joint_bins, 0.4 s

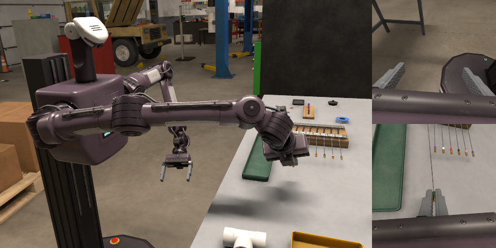R joints 105 6 -122 31 -32 58 -123, 749 -17 922, 20 67 -72, 96 1 28, 5. L joints -27 100 -40 118 5 38 -155, 264 230 654, 15 -87 -47, -99 -12 -10, 110. Torso joints 544. Camera 755 -873 1343, -34 88 -34, 94 34 -5

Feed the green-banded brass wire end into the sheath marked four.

126 129 129 128 129 127 128 1 128 128 128 128 128 128 128 255 128
